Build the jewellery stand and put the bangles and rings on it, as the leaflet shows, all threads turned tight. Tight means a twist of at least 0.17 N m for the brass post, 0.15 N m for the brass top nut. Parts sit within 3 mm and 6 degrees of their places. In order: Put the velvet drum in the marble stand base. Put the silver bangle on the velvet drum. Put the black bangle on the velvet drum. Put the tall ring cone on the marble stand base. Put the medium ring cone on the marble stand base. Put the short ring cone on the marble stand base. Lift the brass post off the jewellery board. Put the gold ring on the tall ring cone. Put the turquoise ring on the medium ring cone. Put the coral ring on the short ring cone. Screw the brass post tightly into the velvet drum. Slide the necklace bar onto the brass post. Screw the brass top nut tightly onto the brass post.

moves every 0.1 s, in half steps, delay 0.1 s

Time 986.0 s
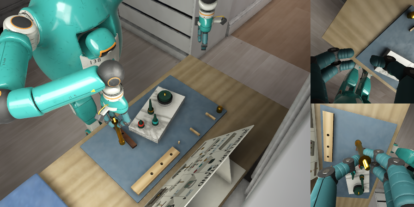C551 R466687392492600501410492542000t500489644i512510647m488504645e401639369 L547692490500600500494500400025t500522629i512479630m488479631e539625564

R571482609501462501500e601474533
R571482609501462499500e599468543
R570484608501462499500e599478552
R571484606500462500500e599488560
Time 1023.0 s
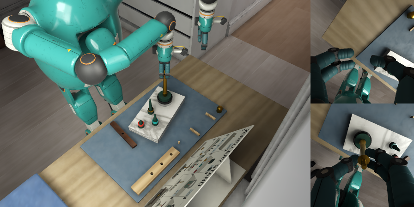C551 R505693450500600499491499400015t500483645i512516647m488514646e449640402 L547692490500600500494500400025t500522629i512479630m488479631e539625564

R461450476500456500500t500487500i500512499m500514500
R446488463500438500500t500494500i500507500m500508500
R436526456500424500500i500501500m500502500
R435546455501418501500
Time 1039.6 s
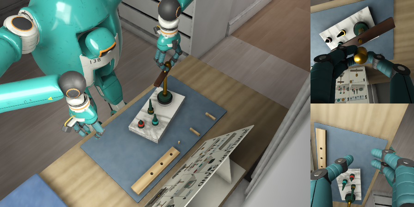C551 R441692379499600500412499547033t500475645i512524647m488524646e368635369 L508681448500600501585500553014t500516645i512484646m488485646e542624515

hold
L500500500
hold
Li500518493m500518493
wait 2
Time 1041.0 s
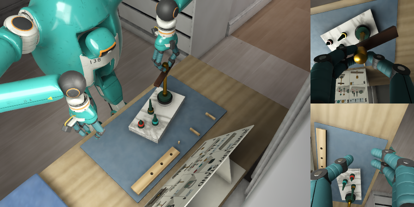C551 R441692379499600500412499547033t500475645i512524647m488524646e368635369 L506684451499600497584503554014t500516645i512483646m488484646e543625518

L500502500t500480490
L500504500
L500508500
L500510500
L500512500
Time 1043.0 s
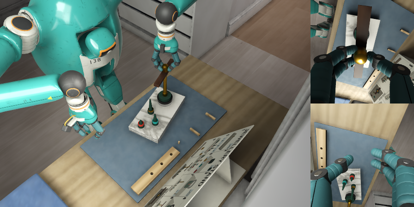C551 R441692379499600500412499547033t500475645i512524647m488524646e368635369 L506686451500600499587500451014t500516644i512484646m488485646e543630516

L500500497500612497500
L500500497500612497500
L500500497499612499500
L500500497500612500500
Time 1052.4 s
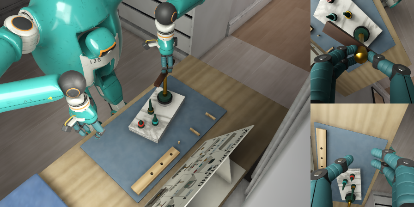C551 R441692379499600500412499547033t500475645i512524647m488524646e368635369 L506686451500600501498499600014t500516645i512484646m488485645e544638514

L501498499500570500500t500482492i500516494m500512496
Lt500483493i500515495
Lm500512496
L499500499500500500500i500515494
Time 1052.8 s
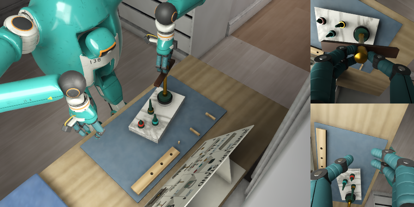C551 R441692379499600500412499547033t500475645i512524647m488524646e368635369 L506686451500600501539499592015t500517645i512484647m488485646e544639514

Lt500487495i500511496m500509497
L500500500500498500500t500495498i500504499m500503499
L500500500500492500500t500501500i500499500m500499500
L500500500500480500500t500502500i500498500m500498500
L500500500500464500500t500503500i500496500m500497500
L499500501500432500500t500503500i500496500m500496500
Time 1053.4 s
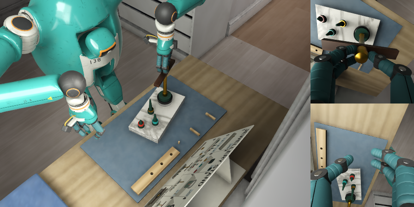C551 R441692379499600500412499547033t500475645i512524647m488524646e368635369 L506686451500600501532499595019t500519645i512482647m488483646e544639514

L499500501500400500500t500503500i500496500e499488501
L497500500501388501500m500497500
L499500499500386500500m500498500
L499500499500384500500t500501500m500498500
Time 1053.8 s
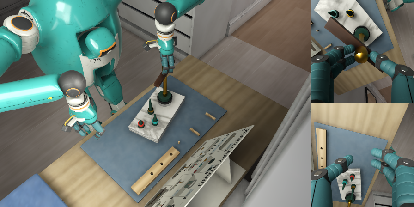C551 R441692379499600500412499547033t500475645i512524647m488524646e368634370 L506686451499600501458499591027t500523645i512478647m488479646e543637514

L499498499499382501500t500501500
L500500500499384501500e501488504
L500500500500384500500
L500500497500384500500
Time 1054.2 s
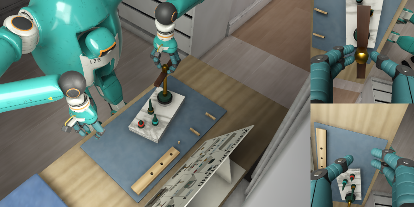C551 R441692379499600500412499547033t500475645i512524647m488524646e368635369 L505686451499600500407499536028t500524645i512477647m488478646e544636515

L500498497500386500500
L500500500500386500500
L500500500499384501500
L501500499499384501500e499486501
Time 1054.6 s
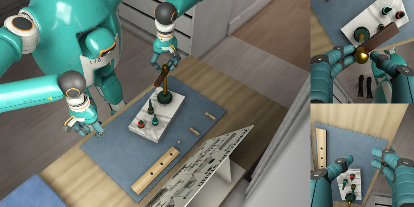C551 R441692379499600500412499547033t500475645i512524647m488524646e368635369 L505686451499600500413499451029t500524645i512477647m488478646e544634515

L501500499500384500500
L501500499500386500500
L501500499500386500500
L503500500500384500500
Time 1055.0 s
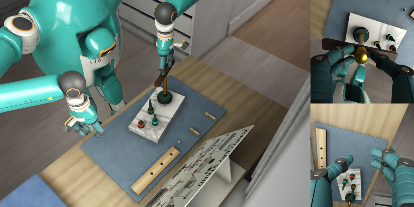C551 R441692379499600500412499547033t500475645i512524647m488524646e368635369 L506686450500600499492499400029t500524645i512477647m488478646e543632515

L501500501499384501500
L501498501499384501500e497486503
L501498501500384500500
L500500500500386500500
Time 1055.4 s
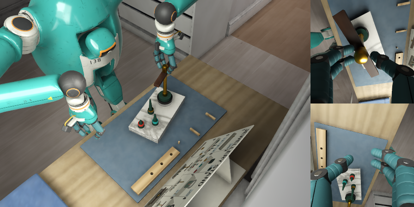C551 R441692379499600500412499547033t500475645i512524647m488524646e367634370 L506686451501600499571499430029t500524645i512477647m488478646e543629515

L500502500500386503500
L501500501499384501500
L501500501500384500500e499484501
L499500501500384500500
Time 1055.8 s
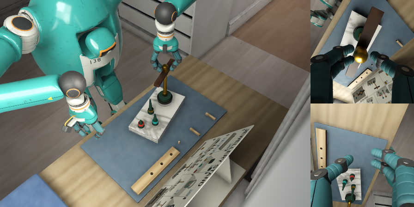C551 R441692379499600500412499547033t500475645i512524647m488524646e368635369 L506686451501600500600499509029t500524645i512477647m488478646e543627515

L499500501500392500500
L499500501499432501500
L500500500499474501500
hold
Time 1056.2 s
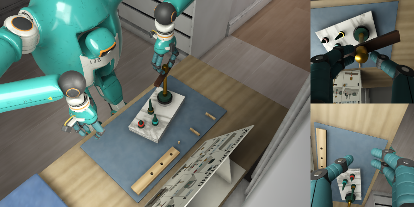C551 R441692379499600500412499547033t500475645i512524647m488524646e368635369 L506686451501600500575499566029t500524645i512477647m488478646e543626516

hold
L500500500500504500500t500496500i500505500m500503500
Lt500495500i500506500m500504500
L500500500501506499500
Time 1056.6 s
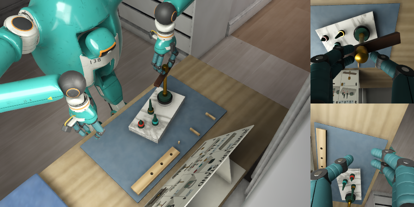C551 R441692379499600500412499547033t500475645i512524647m488524646e368635369 L506686451501600500576499565025t500522645i512479647m488479646e543626516

L500500500501508499500t500495500i500505499m500504500
L501500499500512500500t500498500i500501499m500504500
L501500499500524500500t500499500i500502500m500501501
L501500499500560500500t500488495i500510496m500507497
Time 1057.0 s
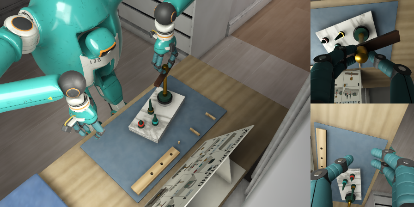C551 R441692379499600500412499547033t500475645i512524647m488524646e368635369 L506686451501600501581499559019t500519646i512482647m488483646e543626515

L501500499500596500500t500478489i500520492m500515493
L500500500500612500500t500473485i500524489m500519491
L499498499500616500500t500480490i500520492m500514494e500504500
L499498499501618499500t500481491i500519493m500513495
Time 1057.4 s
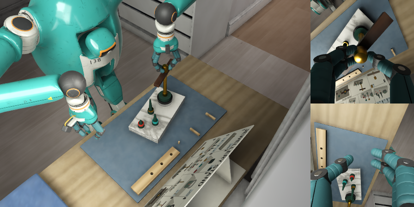C551 R441692379499600500412499547033t500475645i512524647m488524646e367635369 L506687451501600500600499493014t500516644i512483646m488485645e543628515

L500498500501618499500t500482492i500518493m500512495
L500498500500618500500i500519493
L500498500499618499500t500480490i500520492m500514494
L501498501499618499500t500477489i500522491m500516494
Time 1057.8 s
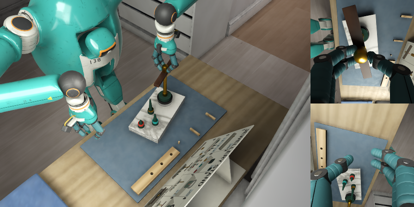C551 R441692379499600500412499547033t500475645i512524647m488524646e367635369 L506687450500600500566500425015t500516644i512483646m488485645e543630515

L501498501500616500500t500475487i500524490m500518493
L501498501501616499500t500473486i500525489m500519492e500502500
L503498500499616499500t500474486i500524489m500518492
L503498500499616499500
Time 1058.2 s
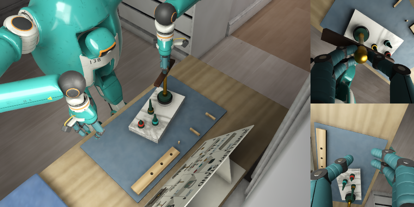C551 R441692379499600500412499547033t500475645i512524647m488524646e367634369 L505687450500600500483500401014t500516644i512483646m488485645e543632515

L503498500499618499500t500475487i500523490
L503498500500618500500
L503498500500616500500
L503498500500616500500m500516493e500502500
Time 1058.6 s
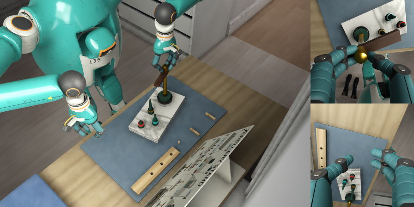C551 R441692379499600500412499547033t500475645i512524647m488524646e368634369 L505687451499600500408499460014t500516644i512483646m488485645e544635515

L504498499499616499500
L503498497499618499500
L503498497500618500500
L503498497500616500500
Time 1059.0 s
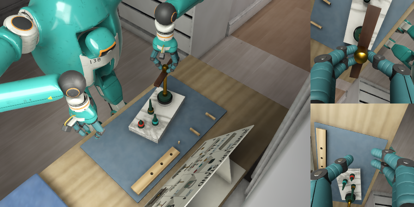C551 R441692379499600500412499547033t500475645i512524647m488524646e368634370 L505687452499600501411499545014t500516644i512483646m488485645e544637514

L503498497500616500500
L501498499500618500500
L501498499500618500500e501500499
L500498497500618500500
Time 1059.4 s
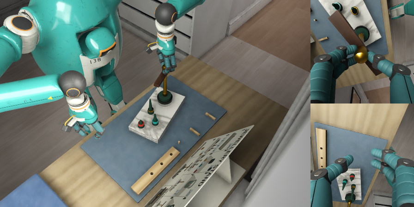C551 R441692379499600500412499547033t500475645i512524647m488524646e368634369 L506687452500600501467499594014t500516644i512483646m488485645e544638514

L500498497500610500500
L500498497500568500500
L499498499500524500500
hold
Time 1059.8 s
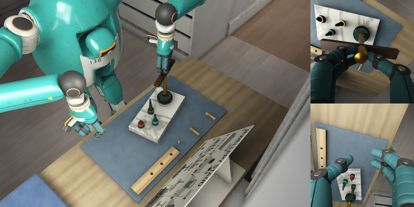C551 R441692379499600500412499547033t500475645i512524647m488524646e368635369 L506687451500600501538499592014t500516644i512483646m488485645e544639514

hold
L499498499500496500500t500487495i500512496m500508497
L499498499500492500500t500501500i500501500m500501500
L499498499500480500500t500501500i500499500m500499500
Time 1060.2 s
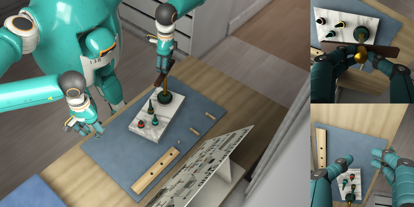C551 R441692379499600500412499547033t500475645i512524647m488524646e368635369 L506687451500600501539499592015t500516644i512483646m488485645e544639514

L500498500500464500500t500502500i500497500m500497500
L499498501500432500500t500502500i500496500m500496500
L499500501500400500500i500496500
L499500501500386500500t500502499
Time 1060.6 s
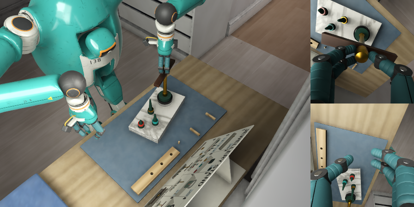C551 R441692379499600500412499547033t500475645i512524647m488524646e368635369 L506686451500600501500499600022t500521645i512480647m488482646e544638514

L499500499499384501500m500498500e500488506
L499500499499384501500t500502500i500499500m500498500
L500500500500384500500t500502501m500497501
L500502500500384500500i500499500
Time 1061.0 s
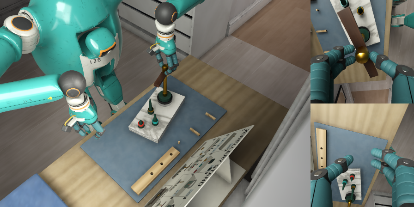C551 R441692379499600500412499547033t500475645i512524647m488524646e368635369 L506686451499600500423499564026t500522645i512478647m488480646e544636515

L500498497500386500500
L500498497499384501500m500499500
L499500499499384501500e500488503
L500500500500384500500
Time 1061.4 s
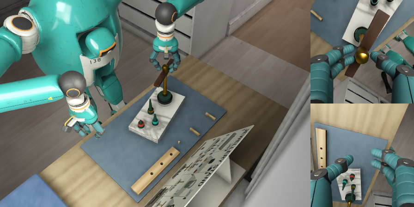C551 R441692379499600500412499547033t500475645i512524647m488524646e368635369 L506686451499600499402499482029t500524645i512477647m488478647e544635515

L501500499500386500500
L501500499500384500500
L501500499500384500500
L500500500499384501500e499486501
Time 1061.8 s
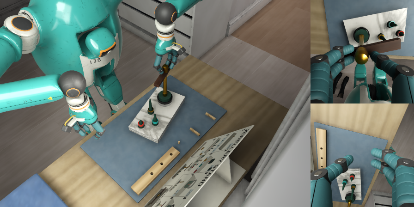C551 R441692379499600500412499547033t500475645i512524647m488524646e368635369 L506686450500600499450499413029t500524645i512477647m488477647e543633515

L501500501499384501500
L503500500500384500500
L503500500501384501500
L500498500499384501500
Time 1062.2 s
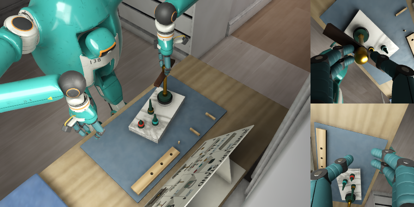C551 R441692379499600500412499547033t500475645i512524647m488524646e368635369 L506687451501600499534499406029t500524645i512477647m488477647e543631515

L501498501500384500500
L501500501500384500500e497486500
L500502500500384500500
L500500500499384501500
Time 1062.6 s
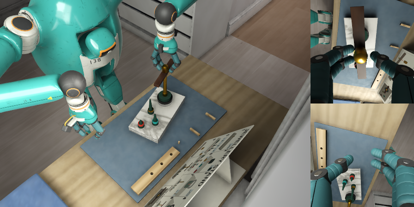C551 R441692379499600500412499547033t500475645i512524647m488524646e367634370 L506686451501600500594499467029t500524645i512477647m488477647e543628515

L500500503499386501500
L500498503500384500500
L499500501500392500500e497486500
L500502500500432500500
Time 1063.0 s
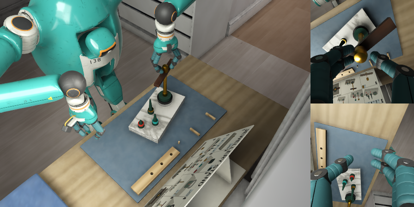C551 R441692379499600500412499547033t500475645i512524647m488524646e368634370 L506686451501600501587499550029t500524645i512477647m488477647e543626515

L500500500499476501500
hold
hold
L500498500500502500500t500496500i500505500m500504500
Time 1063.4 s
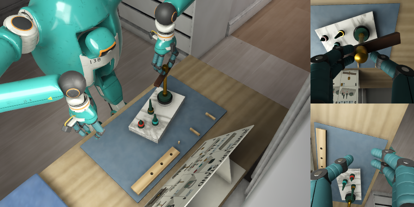C551 R441692379499600500412499547033t500475645i512524647m488524646e368634370 L506687451501600500575499566029t500524645i512477647m488477647e543626516

L499498499501504499500t500495500m500505500
L499500499501506499500t500495500i500506500
L500502500500508500500t500495500i500506500m500505500
L500500500500512500500t500495498i500504498m500504499
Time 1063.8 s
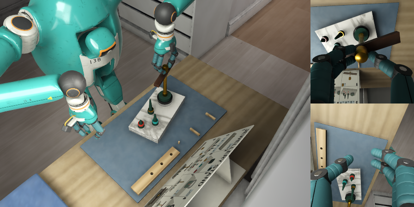C551 R441692379499600500412499547033t500475645i512524647m488524646e368634370 L506686451501600501576499564021t500520646i512481647m488481647e542626515

L500500500500524500500t500486494i500511495m500510496
L501500499500560500500t500480490i500516493m500514494
L501498499500596500500t500482492i500515494m500513495
L500498497500612500500t500482492i500516494m500513495
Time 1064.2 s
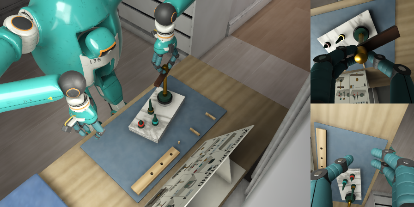C551 R441692379499600500412499547033t500475645i512524647m488524646e368634370 L506687451501600500594499535015t500517644i512483646m488484646e543628515

L499498499500616500500t500481491m500514494
L499498499500616500500t500479490i500518493m500516494e501504499
L499498499501618499500
L499498499500618497500t500480491i500517493m500515494
